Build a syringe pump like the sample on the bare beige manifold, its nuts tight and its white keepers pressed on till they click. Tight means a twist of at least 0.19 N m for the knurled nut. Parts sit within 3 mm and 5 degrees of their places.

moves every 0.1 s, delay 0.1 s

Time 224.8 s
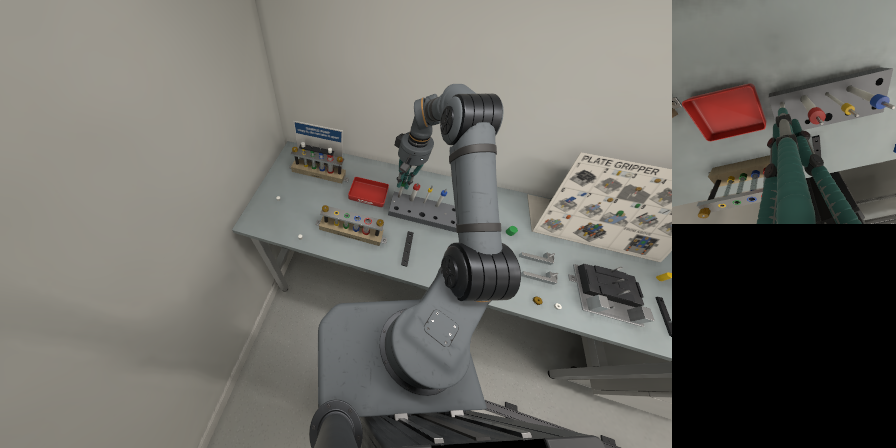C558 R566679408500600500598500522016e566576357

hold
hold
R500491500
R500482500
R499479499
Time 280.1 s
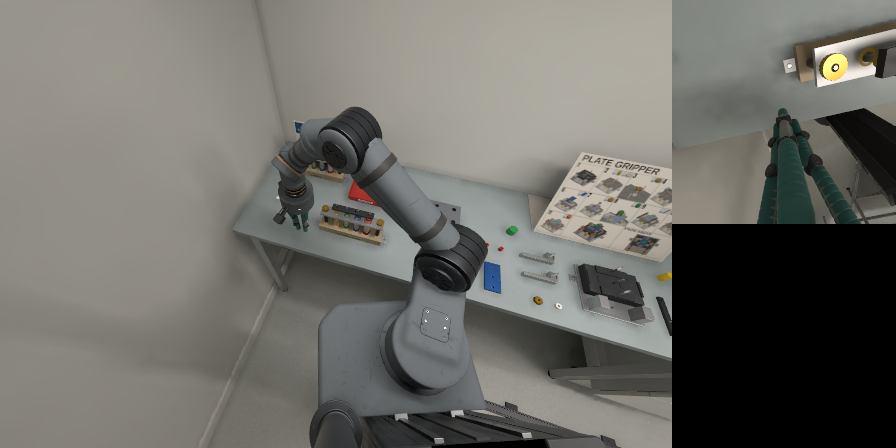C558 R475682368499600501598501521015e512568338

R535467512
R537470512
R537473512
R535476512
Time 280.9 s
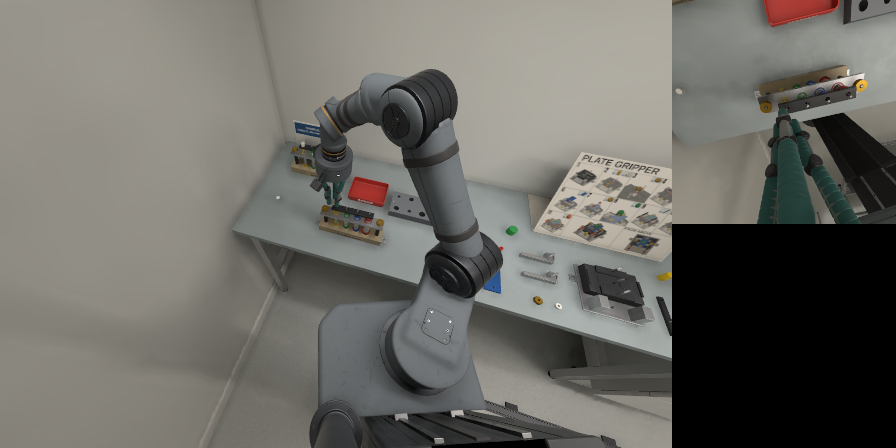C558 R502662376500600500598500521015e532556336

R501505501
R500503500
R500502500
hold
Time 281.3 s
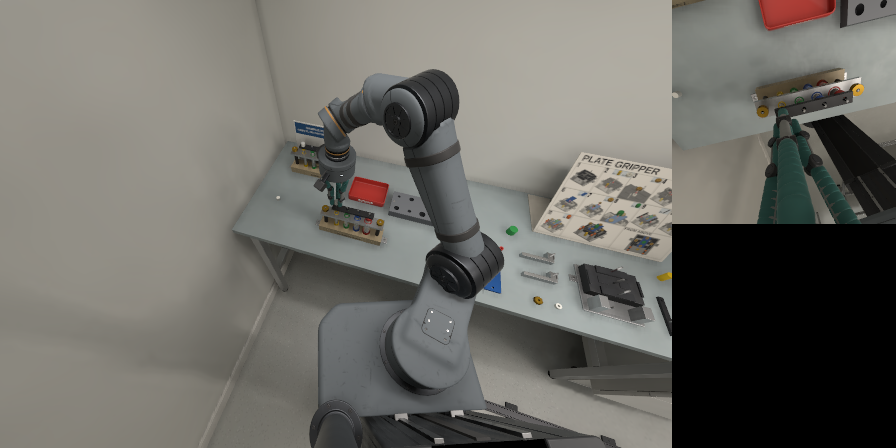C558 R503663376500600500598500521015e532557336

hold
R499500500
hold
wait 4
R500502500
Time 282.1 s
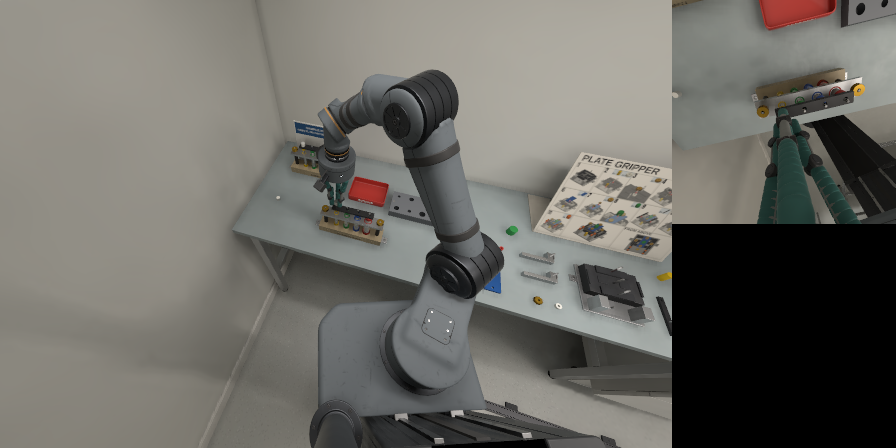C558 R503664376500600500598500521015e532557336

R501504500
R501504500
R500503500
R500504500
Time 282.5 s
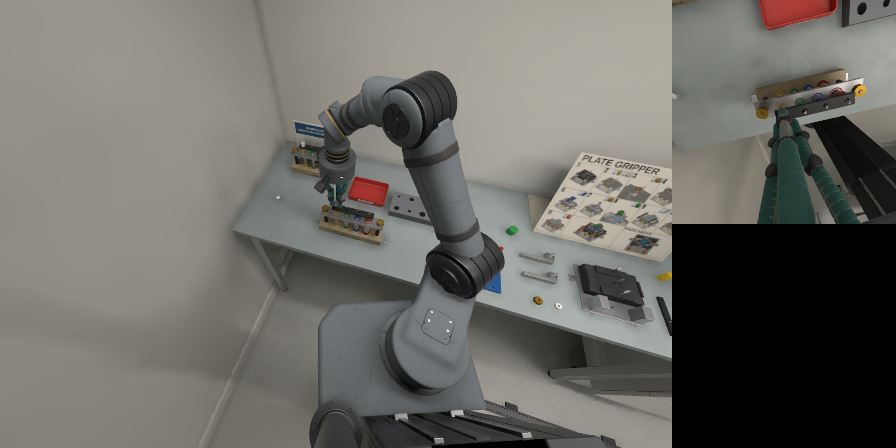C558 R503665376500600500598500521015e531558337

R500505500
hold
hold
hold
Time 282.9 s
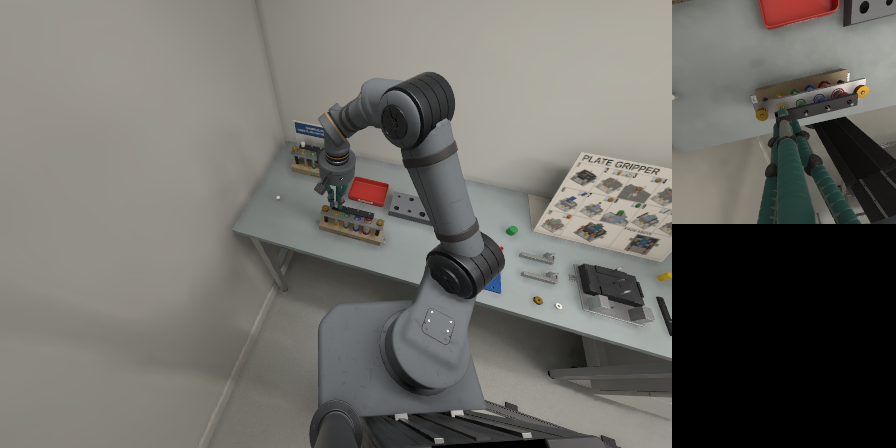C558 R503666376500600500598500521015e531558337

R500502500
R500504500
R500505500
R500505500
R500504500
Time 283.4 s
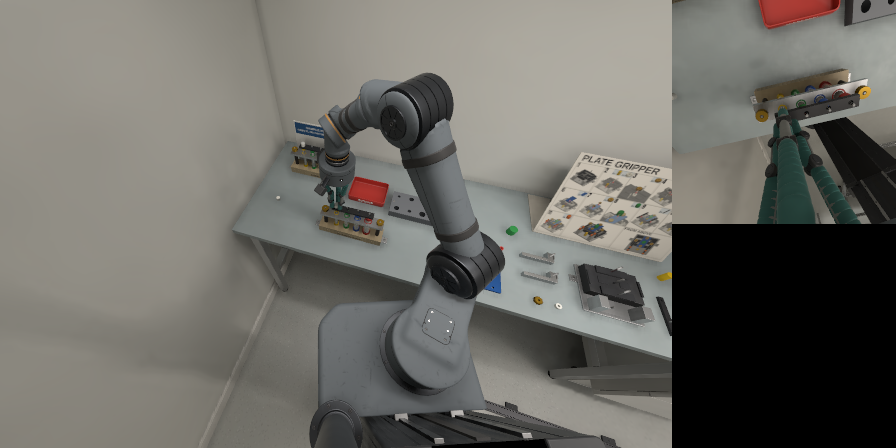C558 R503668376500600500598500521015e531559338

R500504500
hold
hold
hold
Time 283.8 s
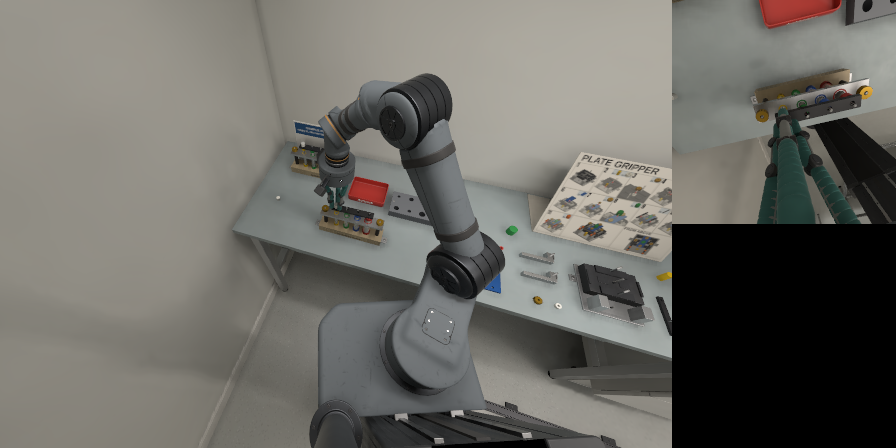C557 R502668376500600500598500521015e531559338

hold
hold
R501501500
R501498500
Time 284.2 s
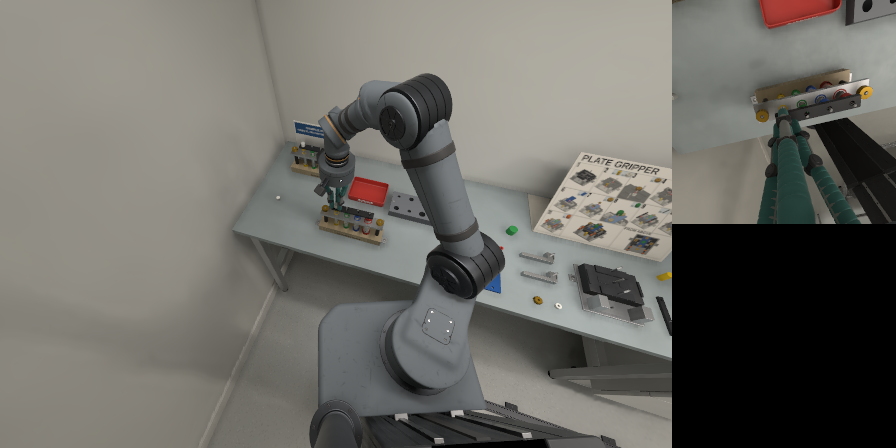C558 R502668376500600500598500521015e531559338

R500496500
R500495500
R500496500
hold
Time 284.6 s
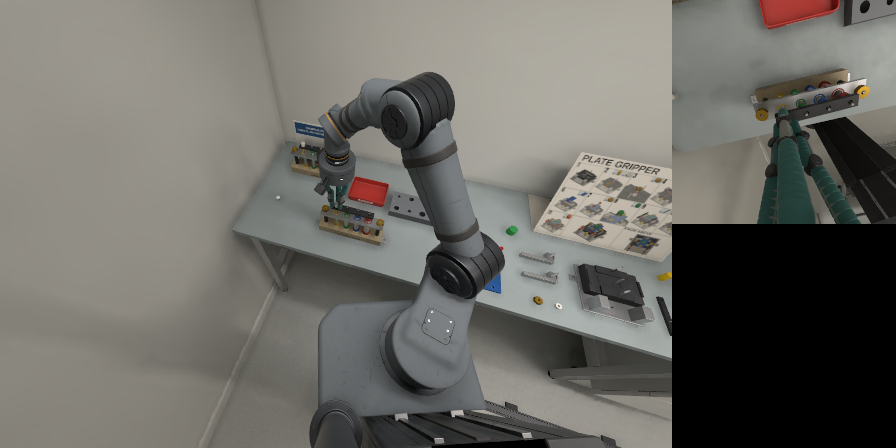C558 R503666376500600500598500521015e531558337

hold
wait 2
R500502500
R500504500
R500504500
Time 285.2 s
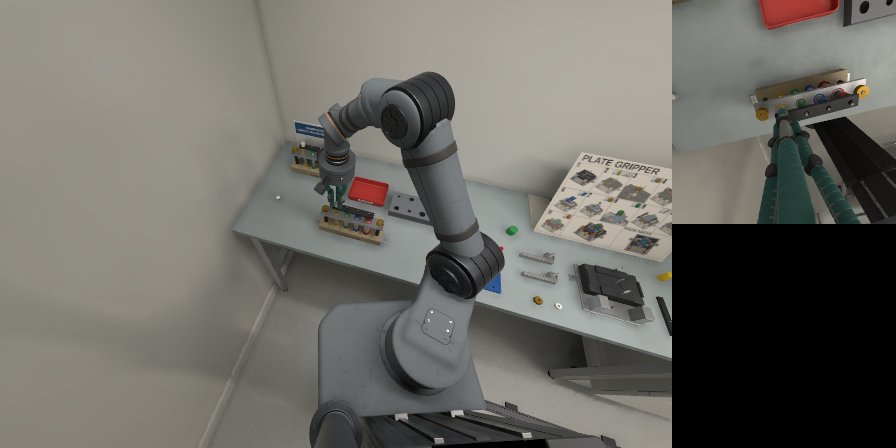C558 R503667376500600500598500521015e531558338

R500503500500500500514
R500501500500500500509
hold
R500500501
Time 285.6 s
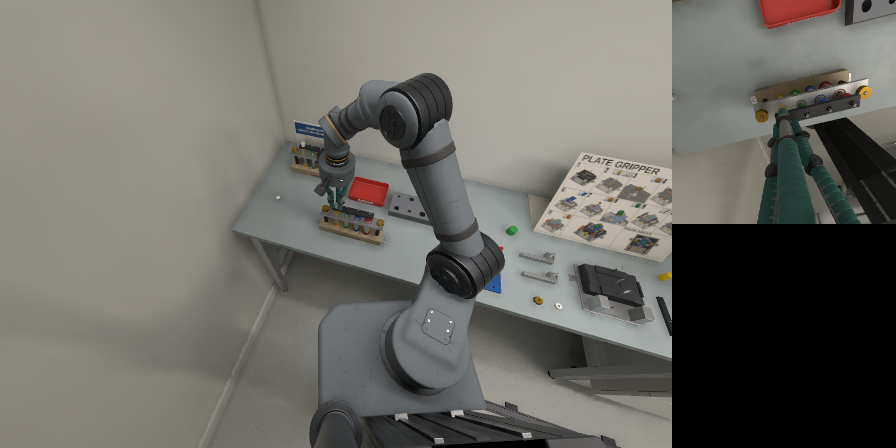C558 R503668376500600500598500521018e531559338

hold
hold
hold
R500493500
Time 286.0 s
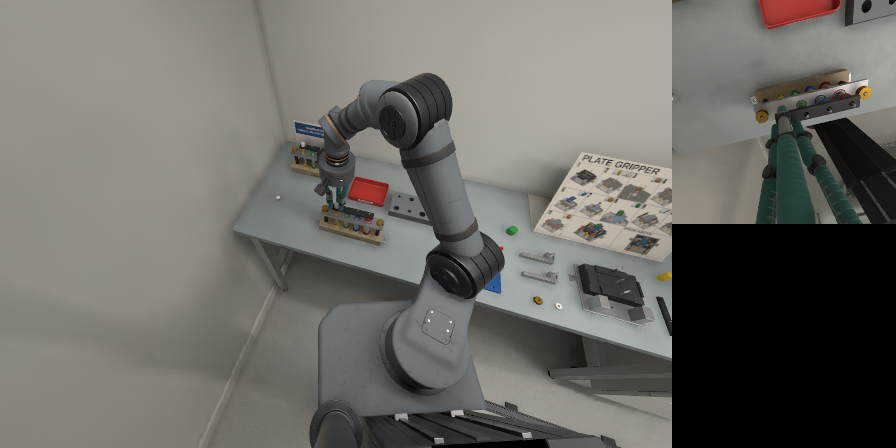C558 R503668376500600500598500521024e531559338

R499486500
R496484502
R490487505501500501508
R478495512
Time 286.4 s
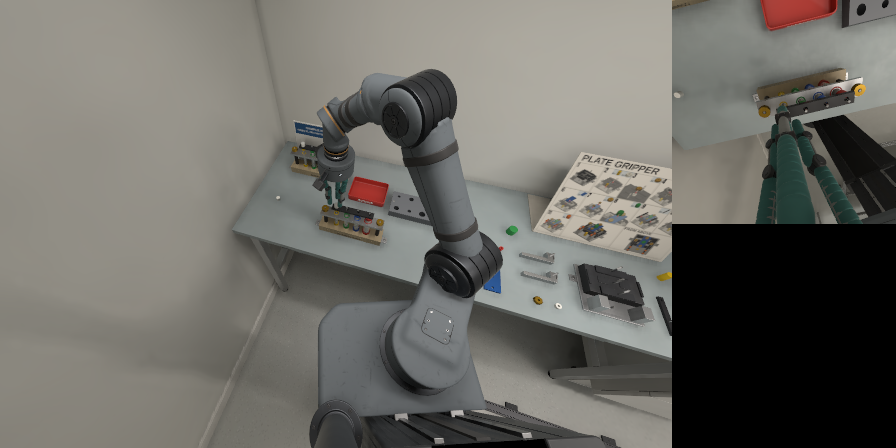C558 R501662377500600500598500521024e531557337

R467503518501500501500
R459510522502500501500
R455514524503500501500e468525517
R455515524
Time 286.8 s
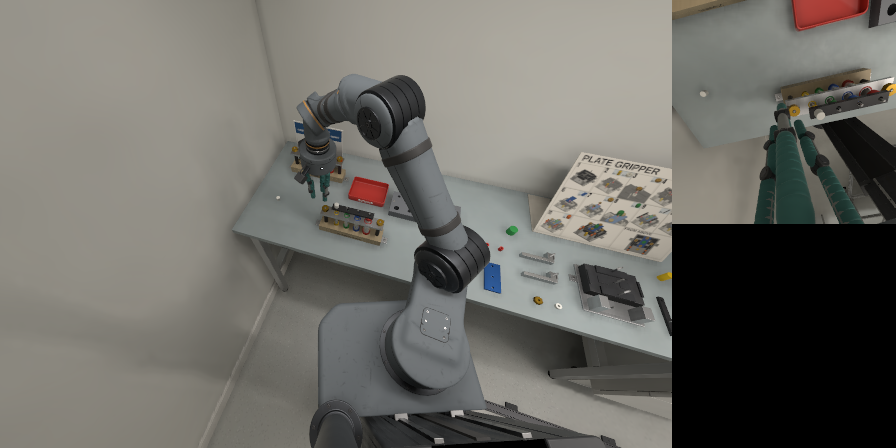C558 R484665387498600502598501521032e519565344

R456516524503500502500
R455518525
R455519525503500502500
R456521524504500502500
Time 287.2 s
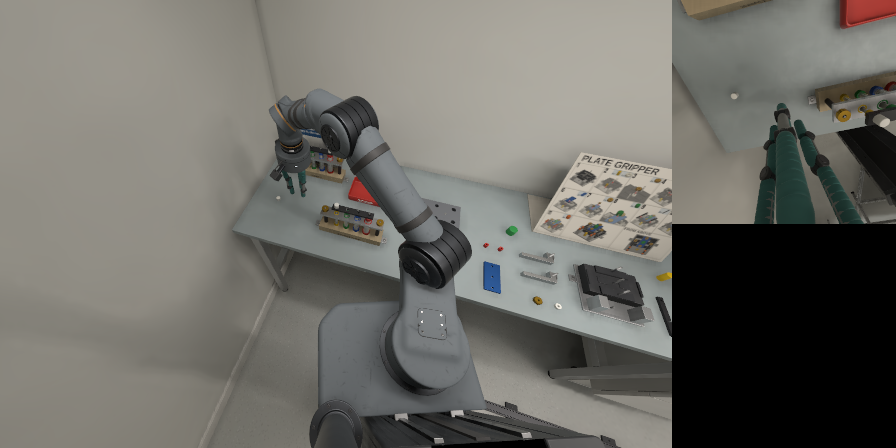C558 R465673397497600504598502521032e503579352

R459524524504500502500
R462529523504500503500
R466534521
R475534517503500502500
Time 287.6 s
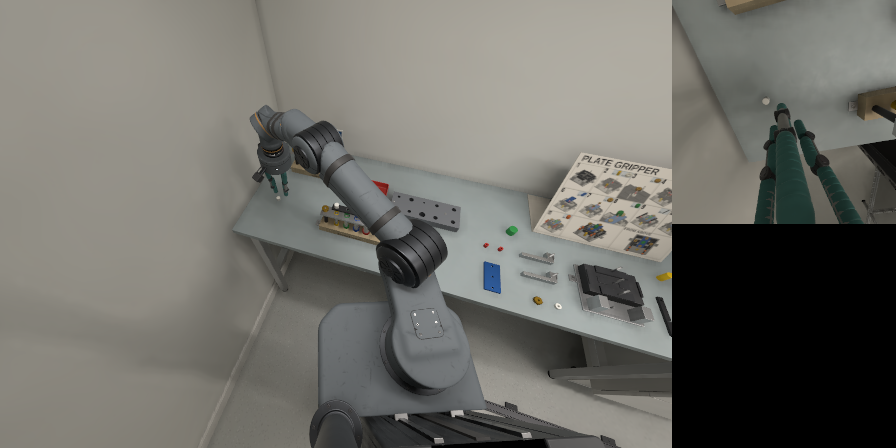C558 R450684406495600507598504521032e492591356

R483532512504500502500
R492522507
R498513504
R499507503
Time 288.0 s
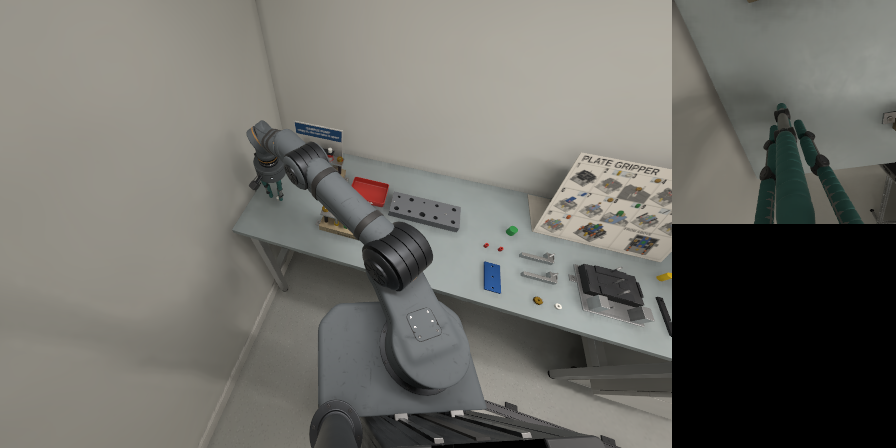C558 R444696410493599510598504521032e484607357

R499504502
R499501501
hold
hold
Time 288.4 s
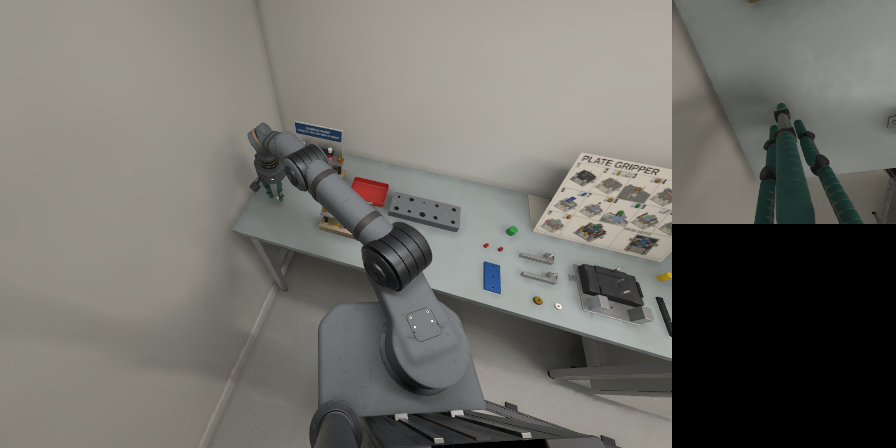C558 R444697410493599511598505521032e484608357

hold
hold
R499506501
R499511501
R499513501
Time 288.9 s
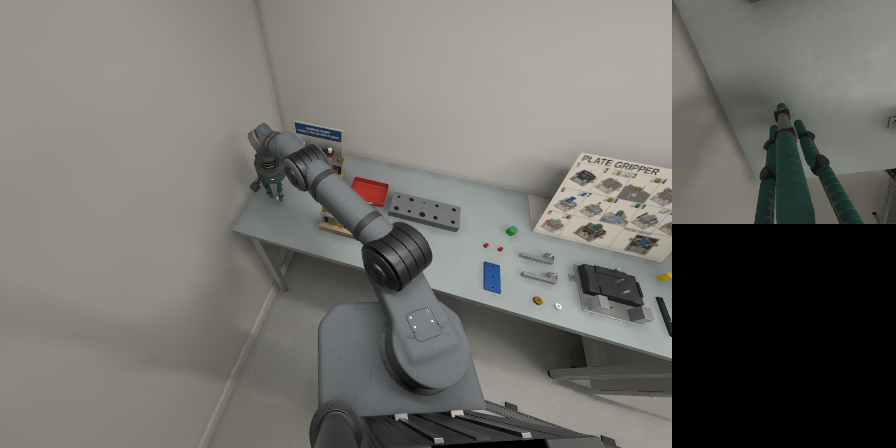C558 R444698411493599511598505521032e483610358

R499512502
R500508501
R499503501
hold
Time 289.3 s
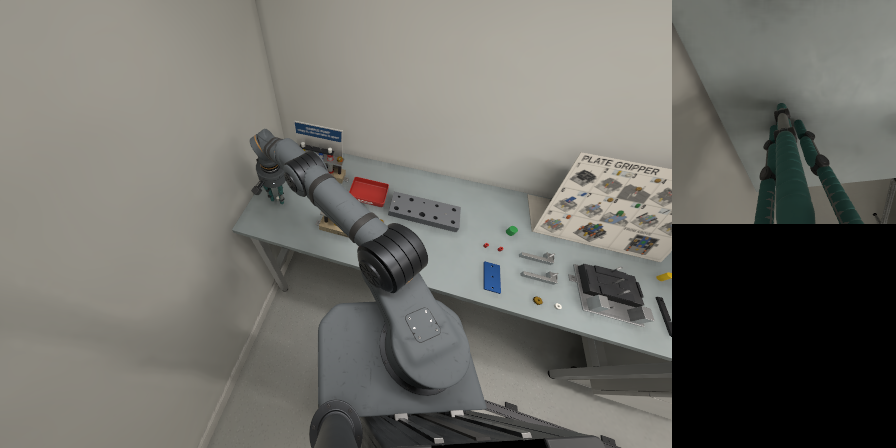C558 R443702411493599511598505521032e483613357

hold
hold
R500501500500500500476
hold
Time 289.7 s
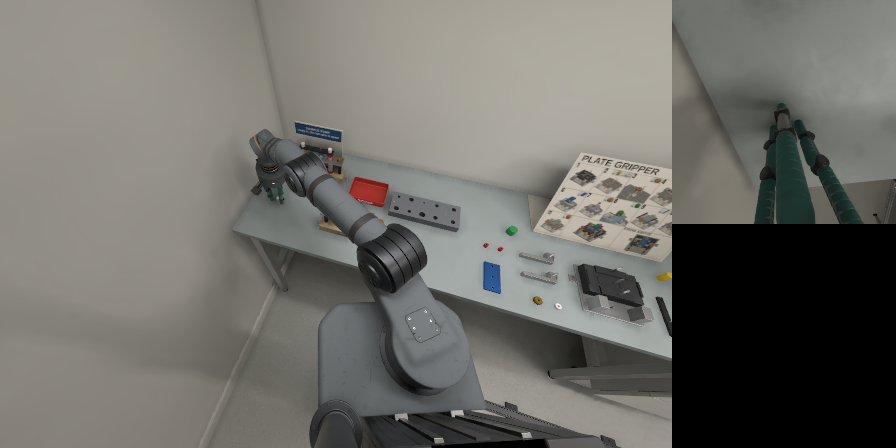C558 R443702411493599511598505521032e483613358

hold
hold
hold
hold
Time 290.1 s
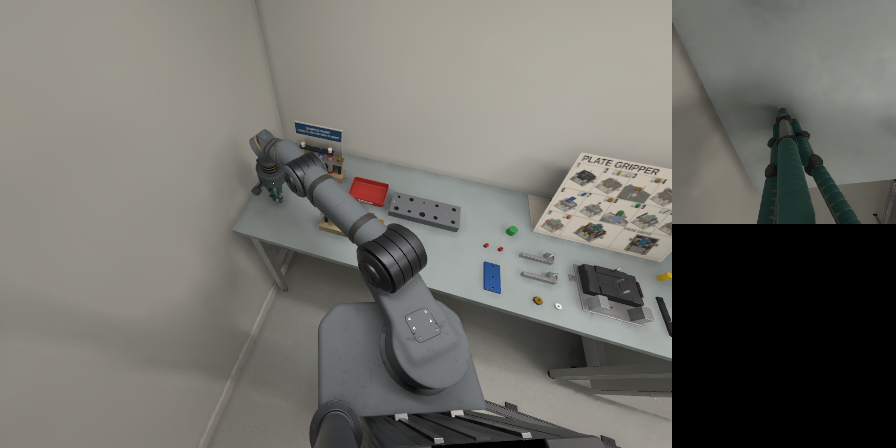C558 R443703411493599511598505521016e483613357

hold
hold
hold
hold
R500493500
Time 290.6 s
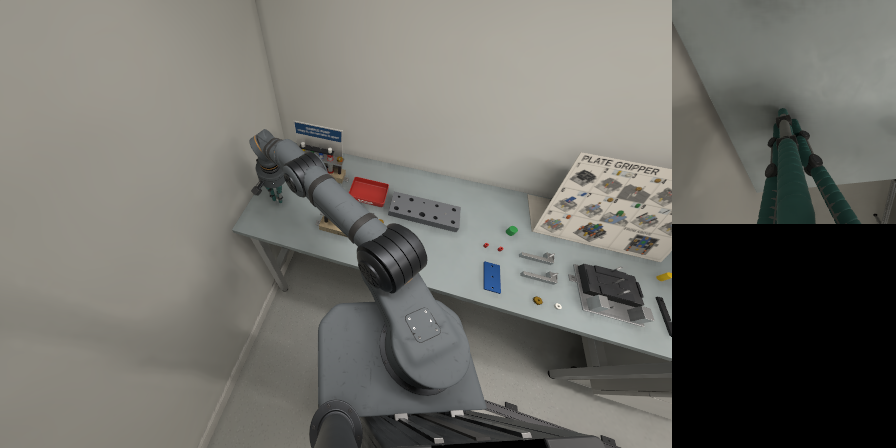C558 R443703411493599511598505521015e483613358

R502485500
R507474497
R513466493e518465499
R523461488
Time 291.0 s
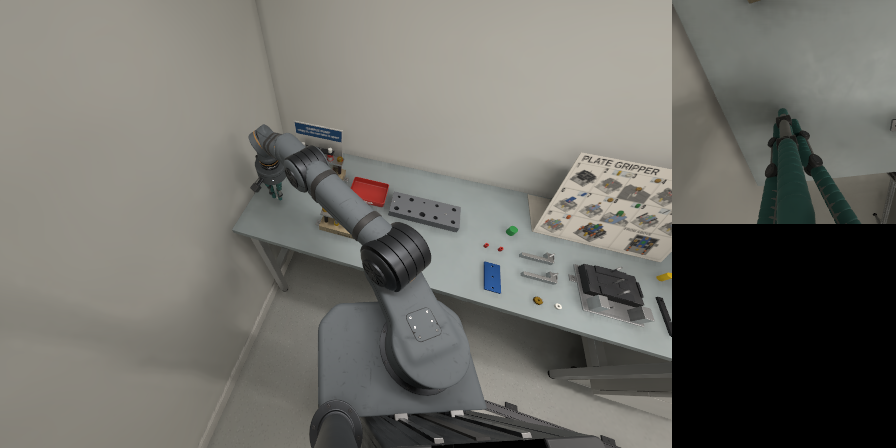C558 R445694410493599512598505521015e487602357

R533461483
R539465479
R543470478
R545475477
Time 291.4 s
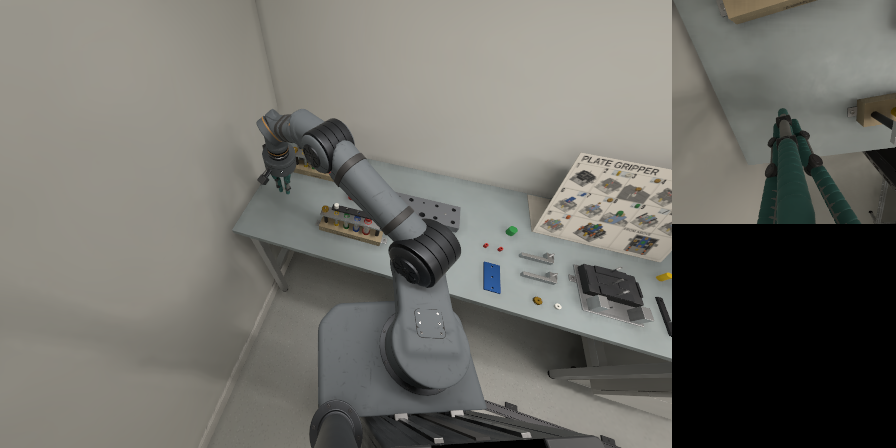C558 R459679403492599512598505522015e503582352

R546477477
R547480476
R547482476498500499500
R548483476
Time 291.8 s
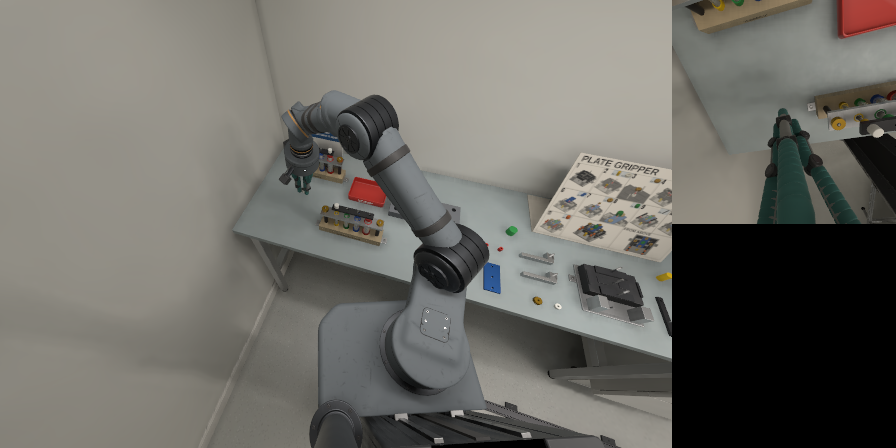C558 R479669393492599512597505522015e521567342

R549484476
R548484476498500499500
R548484476
R548485476
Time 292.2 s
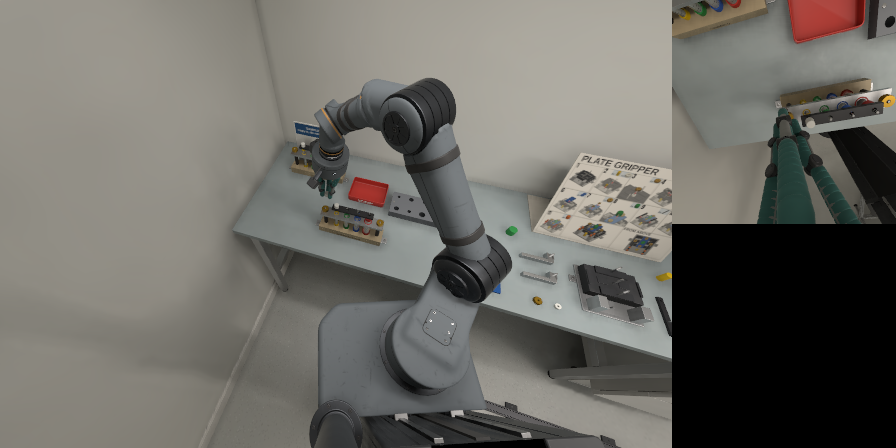C558 R497662383492599512597505522015e534558335

R549487476
R549492477498500499500
R546498478
R536508484
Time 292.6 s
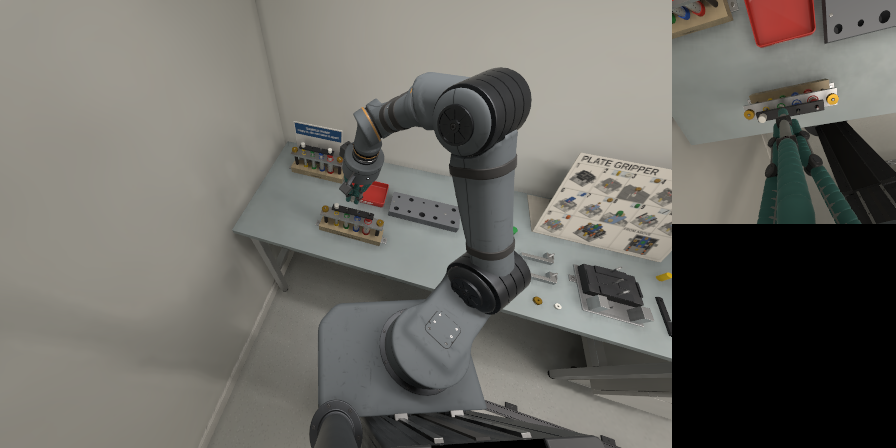C558 R518657373492599511597505522015e549550323

R524516490
R512517495
R504513499
R500507501
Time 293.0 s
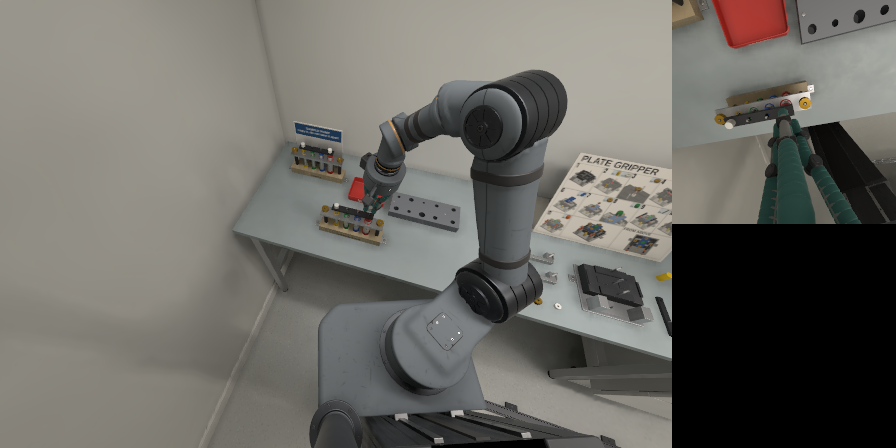C558 R530662367493599510598505522015e555549321

R500503501
R500501500
hold
hold
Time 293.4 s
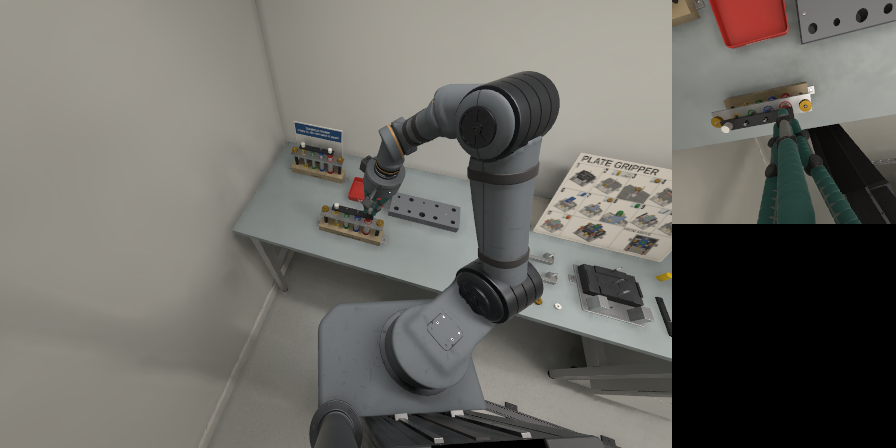C558 R530664367493599510598505522015e555550322

hold
hold
R500501500
Re501504499
R500500500
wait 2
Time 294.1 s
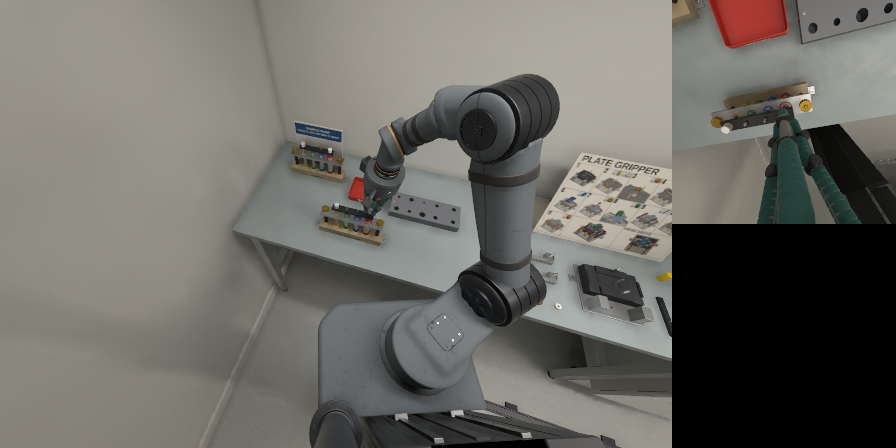C558 R530664367493599510598505522015e555551321

hold
R500502500
R500503499
R500503499
R500504499
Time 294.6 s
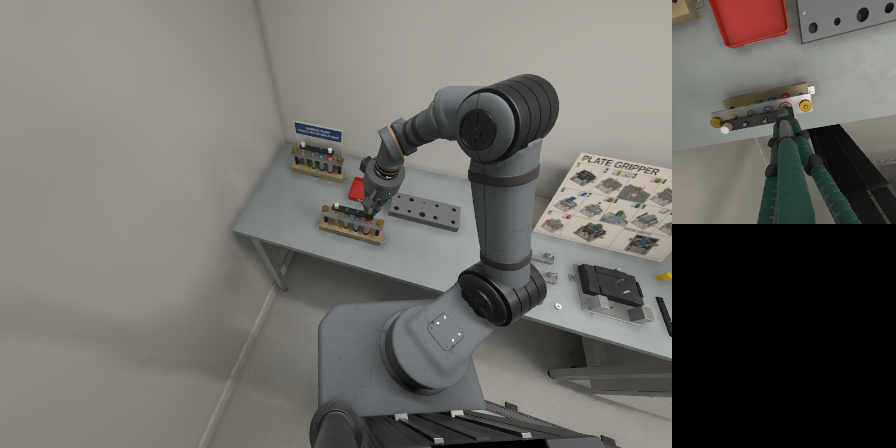C558 R530665367493599510598505522015e555551322

R500505500
R500504500
R500502500
hold
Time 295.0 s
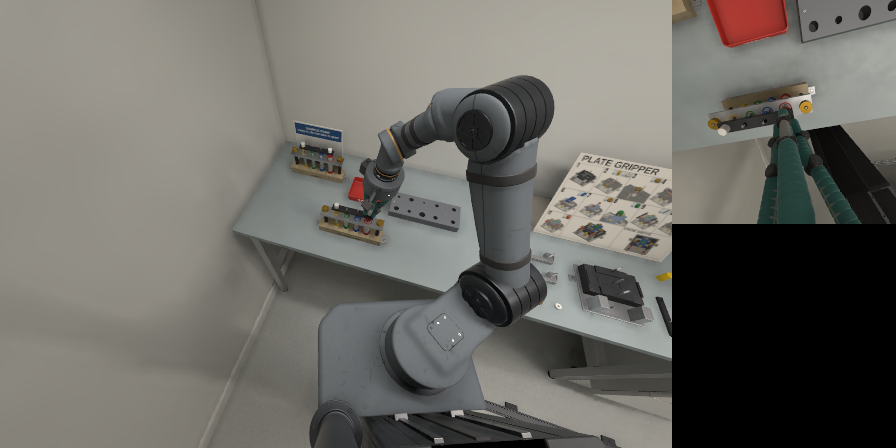C558 R530666367493599510598505522015e554552322

hold
R500502500
R500504500
R500505500
R500505500
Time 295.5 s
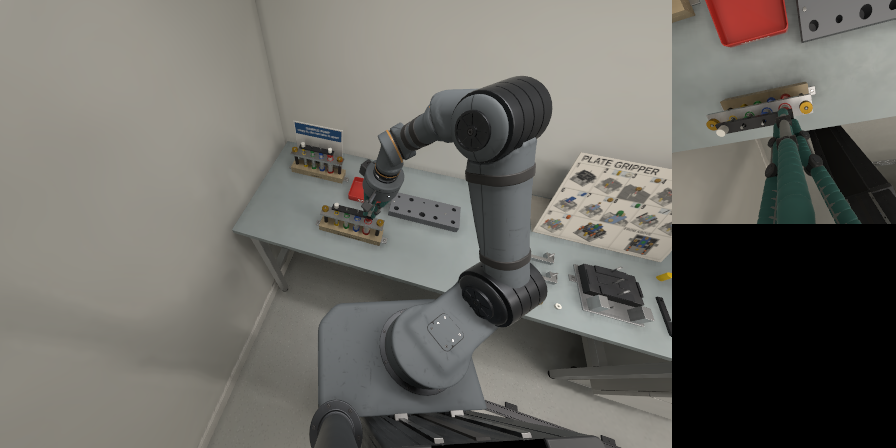C558 R530667367493599510598505522015e554552323

R500504500
R500504500
hold
hold
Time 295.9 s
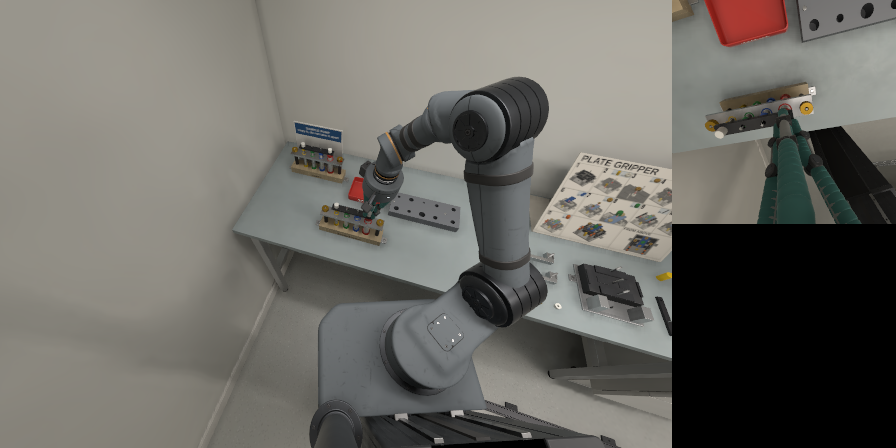C557 R530668367493599510598505521015e554553324

hold
R500501500
R500498500
R500496501
R500494501
hold
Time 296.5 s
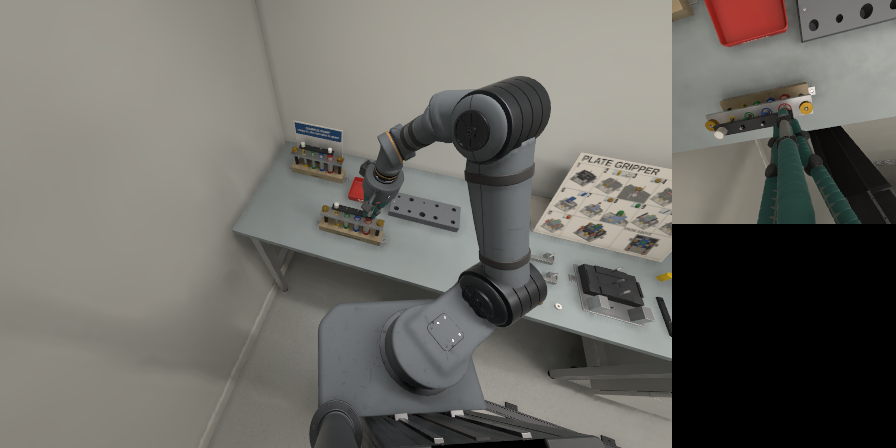C558 R530667367493599509598505522015e554552323

R499498500
hold
hold
hold
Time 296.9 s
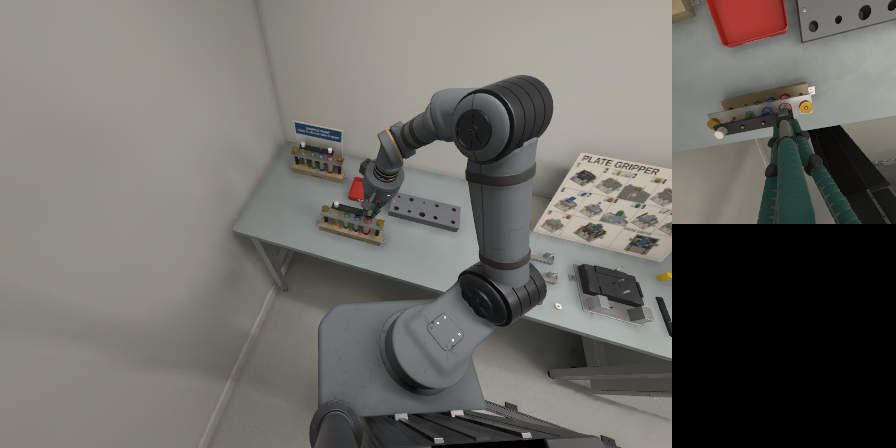C558 R530666367493599509598504522015e554552322

R500502500
R500504500
R500504500
R499503500500500500514
